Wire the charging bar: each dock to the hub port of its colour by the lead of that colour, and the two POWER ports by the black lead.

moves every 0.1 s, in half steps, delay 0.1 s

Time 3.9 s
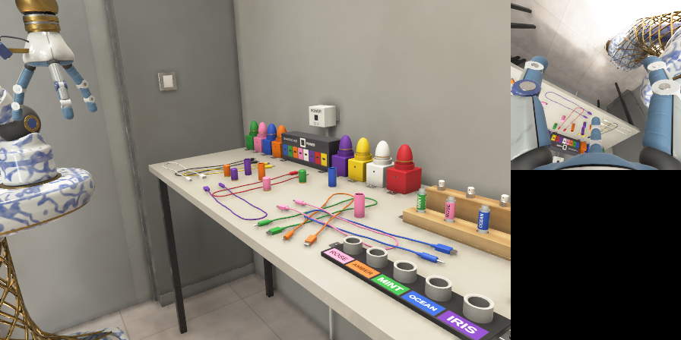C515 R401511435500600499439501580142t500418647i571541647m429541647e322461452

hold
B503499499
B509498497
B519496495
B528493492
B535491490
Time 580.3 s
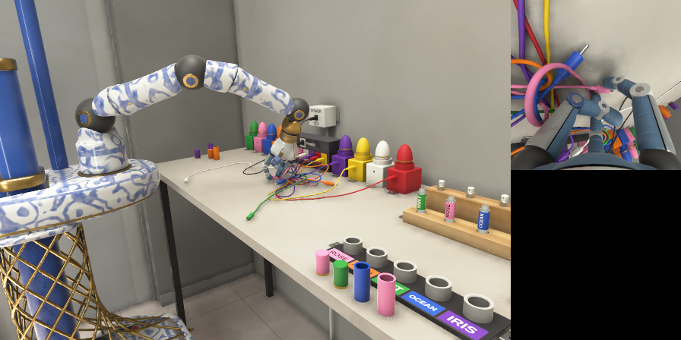C515 R512586548472591532440458568030t500528603i518510646m482510647e457498512

Rm497501500
R500500500
R500500500500498500500m499501500
Rm501500500
Rm502499500
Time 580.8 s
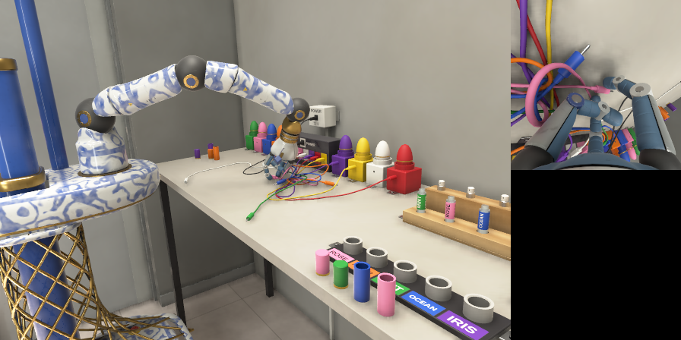C515 R512586548471591531438458566032t500528603i518510646m480511647e457498512

Ri487493499m512493500
Ri482490493m519489492
Ri482490492m521488489
Ri485492491
Ri478491485
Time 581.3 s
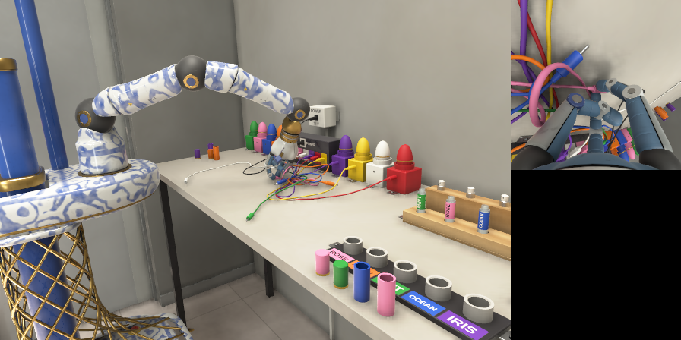C515 R512586548471591531438457566017t500528603i509502644m489505645e457498512

Ri477493485
Ri479495486
Ri480498488m516496492
hold
hold
R500486500
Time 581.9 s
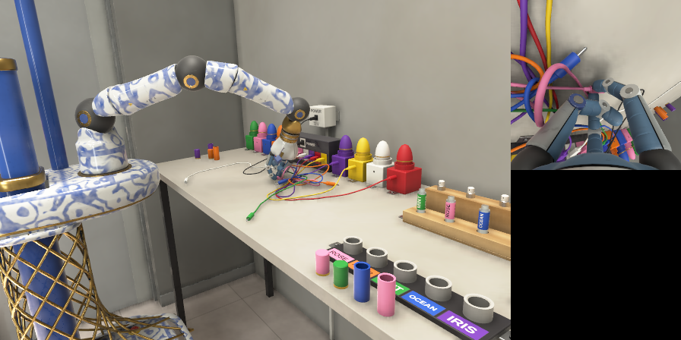C515 R512586548471591531438457566016t500528603i508499643m487503645e457498512

R500472500
R500470500
R500478500
R502488500
R500494500
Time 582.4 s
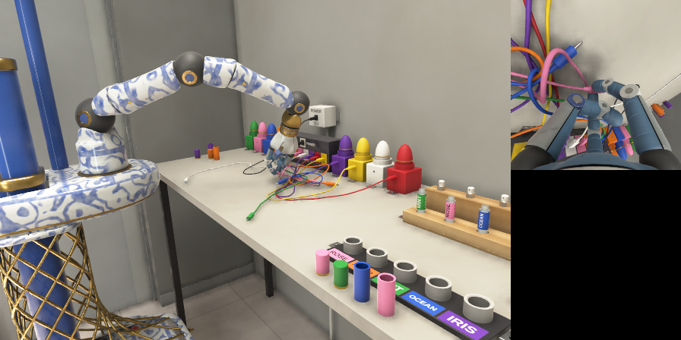C515 R512580548471591531438458566016t500528603i507499643m487502645e456495512

hold
hold
R489492512500502500500
R479484525500506500500
R466476540502510502500
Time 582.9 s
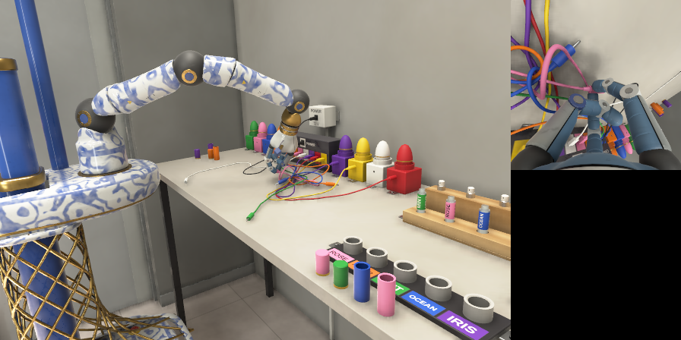C515 R511579550471591531439458567016t500528603i507499643m487502645e454492512

R459472554502512502500
R457474562502514502500
R459480566502516502500
R463484568504516502500
R462488572504518502500
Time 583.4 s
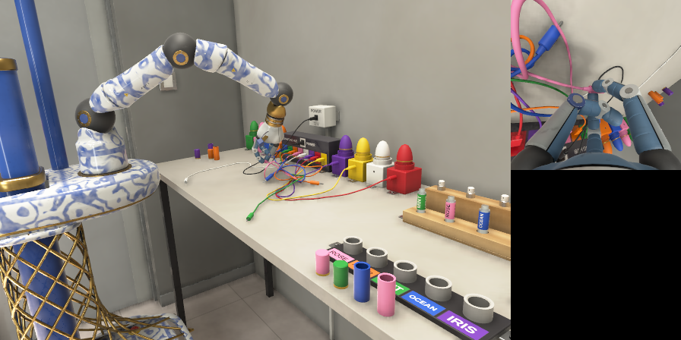C515 R501573563474590535447456572016t500528603i507498643m487502645e450482514

R462490572502516502500
R464490572502516502500
R466492572502514500500
R469492569502512500500
R475494553502508500500
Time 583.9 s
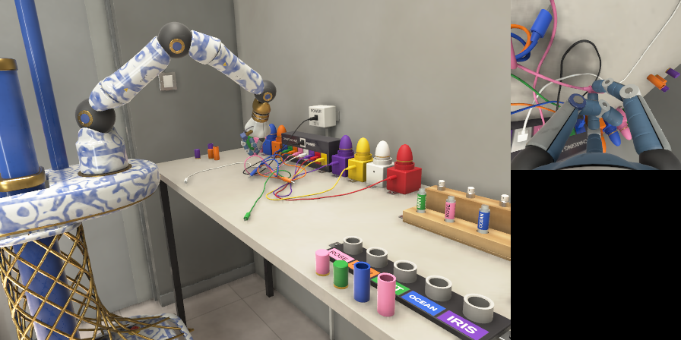C515 R491571584479589541459454579016t500528603i507498643m487502645e445473522

R484496533502506500500
R491498516
hold
hold
hold
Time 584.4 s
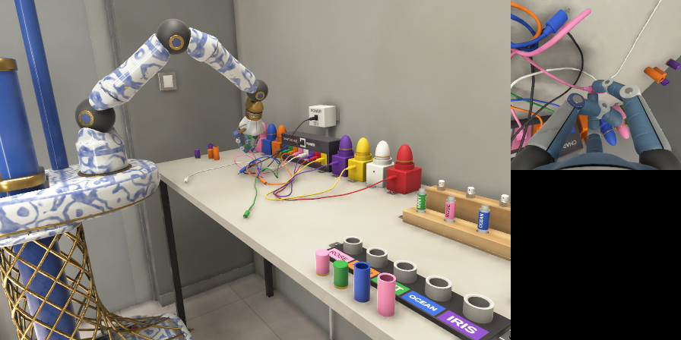C515 R488570591480588542462453580016t500528603i507498643m487502645e444472524

hold
R497498518500502500500
R492498540500506500500
R485500565500512500500
R482500583500516500500
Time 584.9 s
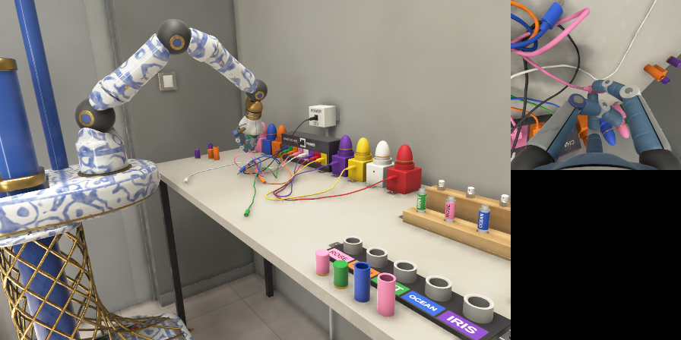C515 R487570596481588543464453581016t500528603i507498643m487502645e444472528

R480498591500518500500
R480498591500520500500
R480500589498522498500
R482500591498522498500
R482502591500522498500
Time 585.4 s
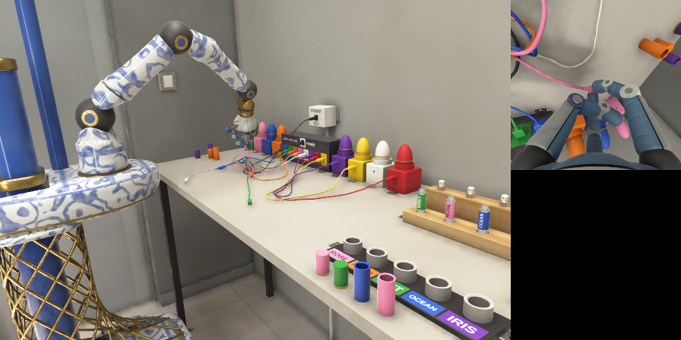C515 R482570620489589544479454587016t500528603i507498643m487502645e442471544

R482502589500520500500
R482502589500518500500
R484502585500516498500
R487502565500512498500
R490500542
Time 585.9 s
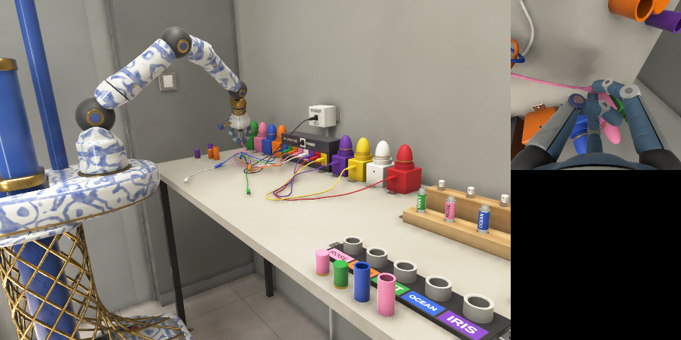C515 R477571644496589545494455589016t500528603i507498643m487502645e437474560

R495500520
R500500508502502500500
hold
hold
hold
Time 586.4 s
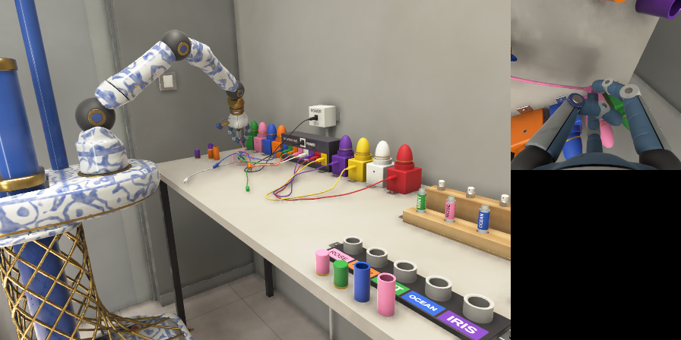C515 R477571647498589546496454589016t500528603i507498643m487502645e437475561

hold
hold
hold
hold
hold
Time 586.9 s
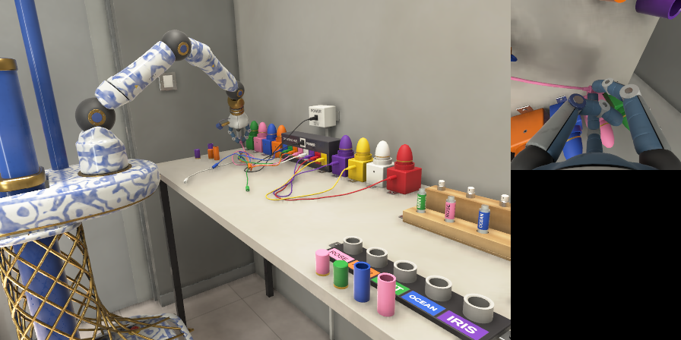C515 R477571647498589546496454589016t500528603i507498643m487502645e437475561

hold
hold
hold
hold
hold
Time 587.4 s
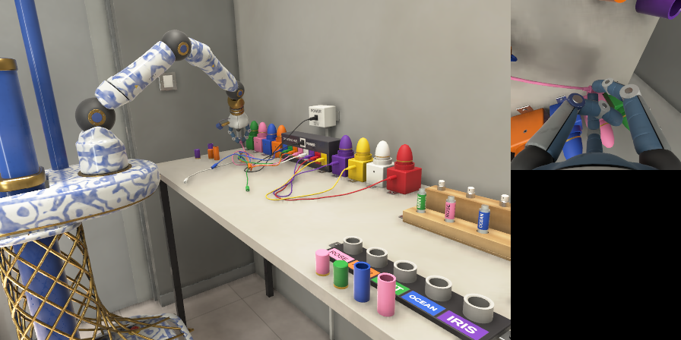C515 R477571647498589546496454589016t500528603i507498643m487502645e437475561

R498498500
R494500508498508500500
R489502519498518500500
R485502529500528498500
R482502535500536498500
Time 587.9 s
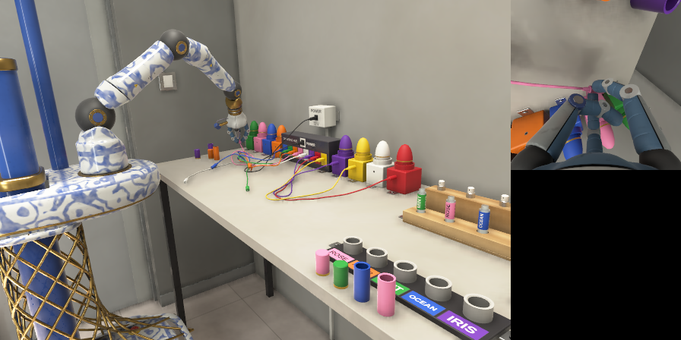C515 R475571651503589545506455589016t500528603i507498643m487502645e433474565

R480502535498540500500
R482502535498540500500
R484504531500540498500
R485508525500540498500
R494512510500540500500
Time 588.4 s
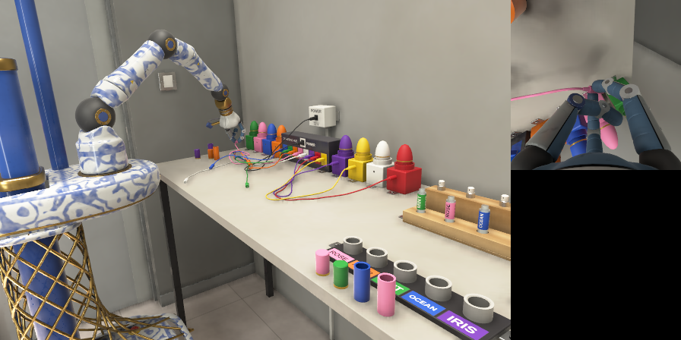C515 R471573659517590541535455583016t500528603i507498643m487502645e423472576

R502514492498542500500
R511512481498542500500
R515506479500542500500
R521500485500540500500
R526496491498540500500
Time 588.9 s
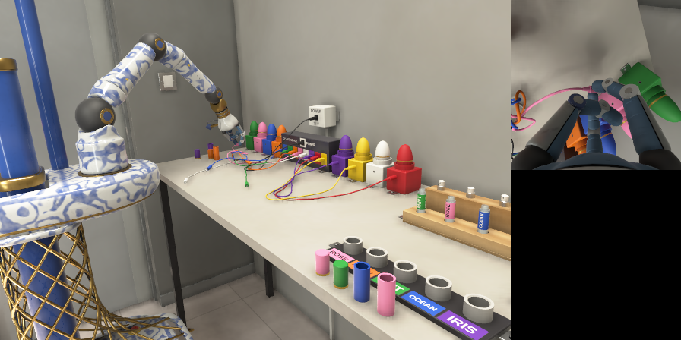C515 R474576655531590530566457562016t500528603i507498643m487502645e410474586

R530496501498538500500
R531496512500536500500
R525500513500528500500
R517502511500518500500
R512500509
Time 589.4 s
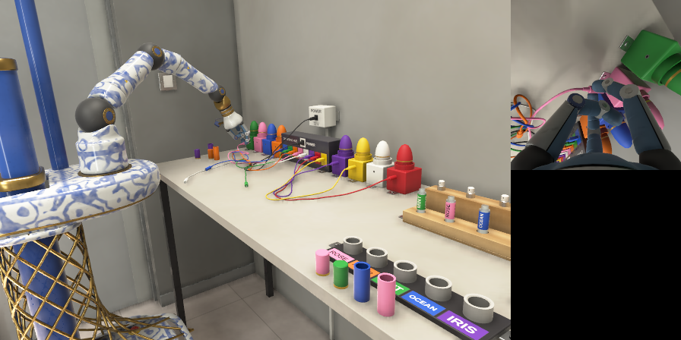C515 R481576657537591520581458541016t500528603i507498643m487502645e406482594

R510498506
hold
R502502500
R502500500
hold
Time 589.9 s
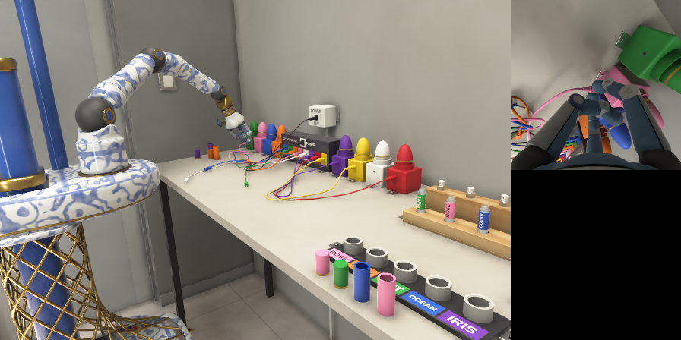C515 R482576658538591519581458541017t500528603i507498643m487502645e407483594

hold
hold
R510504504500504498500
R517508511500506498500
R517506511
R516502507
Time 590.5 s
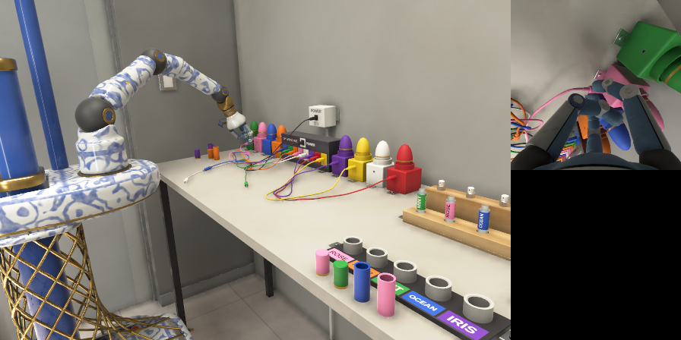C515 R485577659539590518582457539016t500528603i507498643m487502645e408486596

R514498507
R512500509
R512500509
R512500507
R512500507
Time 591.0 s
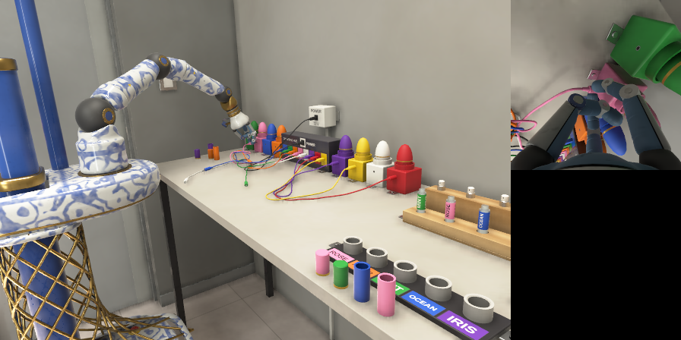C515 R488577661539590518582457538017t500528603i506497642m486501645e411490596

R512500507
R510500504
hold
hold
R502500502
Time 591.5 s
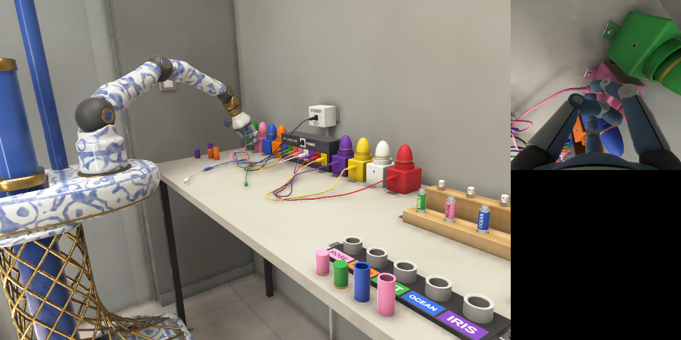C515 R490577662539590518582457538017t500528603i506495642m486499644e412491596

Rt500500499i486501493m513500495
Ri516509503m489506499
Ri514508503m489506498
Ri514508502m489507498
R500500500i511508503m496505501
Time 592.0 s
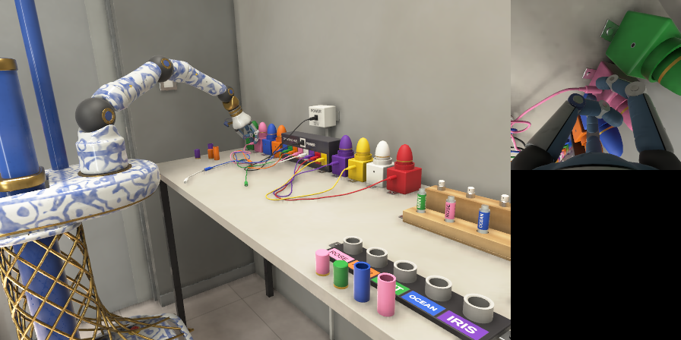C515 R490577662539590518582457538028t500528602i516502644m478503643e412491596

Ri502506502m504504503
Ri498504503m507503504
Ri494503502
Ri490505501m504500501
Ri488506500
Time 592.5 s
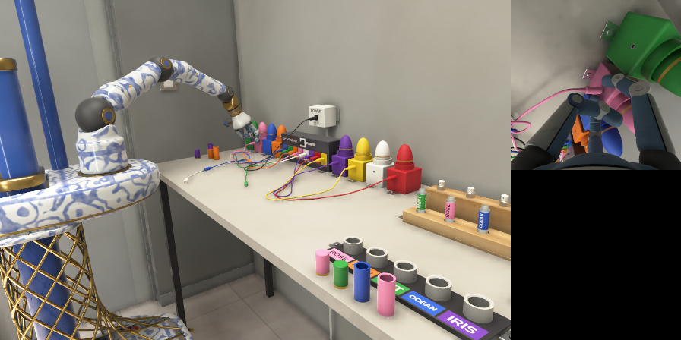C515 R490577662539590518582457539029t500528602i518507647m482509646e412491596

Ri488507499
Ri492508499
Ri501507499
Ri507504500
R494496490502494498500i505497500
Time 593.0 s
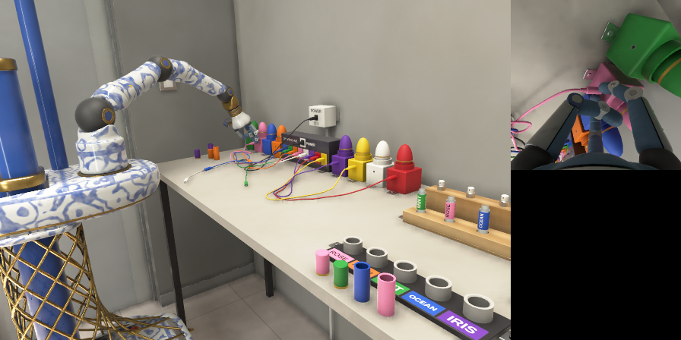C515 R490577662539590518582457539024t500528602i508509644m483509646e412491596

R479490473504486494500i507498501
R473496471502486492500i507499502
R483508483i505501501
R494516496500498500500i502502501m501501500
hold
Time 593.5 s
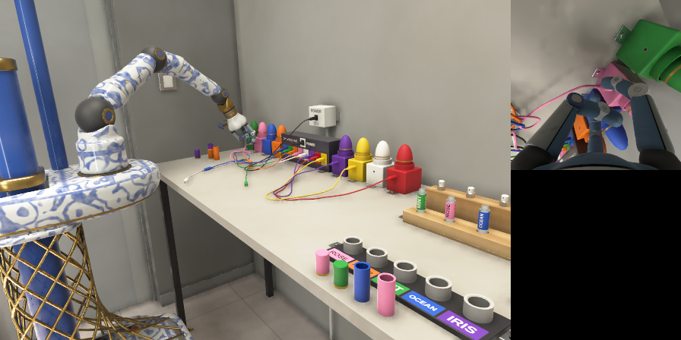C515 R486578658541588524576453544028t500528602i517508646m483509646e409483593

R500502498
hold
Rt500500499
Rt500501500
Rt500500501
R498500502
R494500502
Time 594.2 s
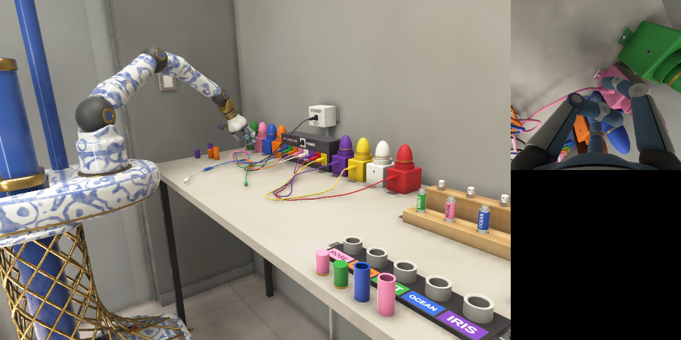C515 R485578658540588524576453544028t500528602i517509647m484510646e409483594

R494500502
Rt500500499
hold
R500500500
Rt500500501i498499500m501499500
Rt500500501i497499501m503498501
Ri497499500m503498500
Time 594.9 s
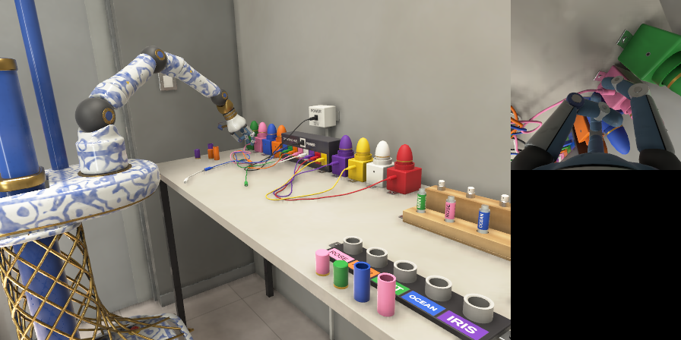C515 R485578658540588524576453544027t500528602i516509647m484509646e408483594

Ri497499500
Rt500500499i497499500m503498500
Ri497498500
Rm503499500
Rt500500501i497498500m503499500
Rt500500501i497498500m503499500
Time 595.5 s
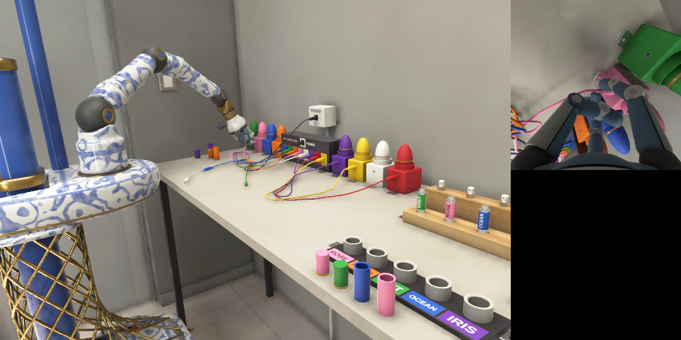C515 R485578658540588524576453544021t500528602i512507647m488507647e408483594

hold
Rt500500499m503498500
R500500500t500499499i498499499
Ri497499498m504498499
Ri496499498m505498498
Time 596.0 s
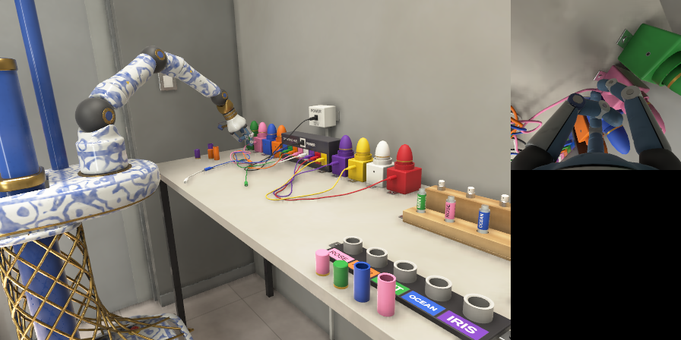C515 R485578658540588524576453544017t500528602i510505647m490505648e408483594

R502500502t500501501i495499498m506497497
R508500504i495499498m507497496
R512498507t500501500i494500498m508498495
R512498509m509500494
R510498506i494505499m509503495
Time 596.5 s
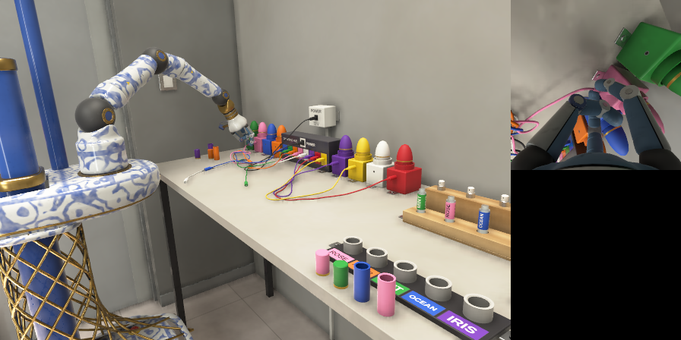C515 R486578659540588524576453545015t500528602i509501646m491501645e409485594

Ri494510500m510508497
hold
hold
hold
Ri485495489m517493487
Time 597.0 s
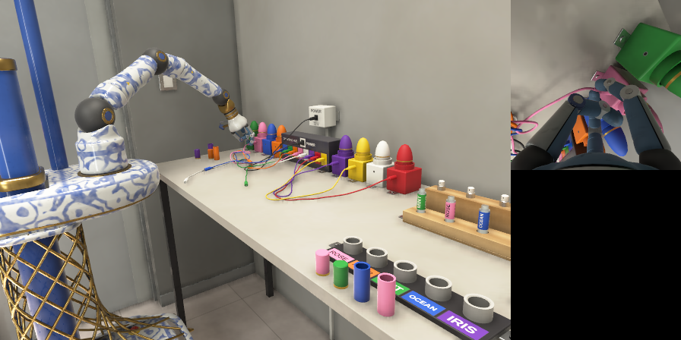C515 R486578659540589523577454545015t500529602i509502646m492502645e410485594

Ri484495489
hold
Ri486500493m516499491
R502500500i486502494
hold
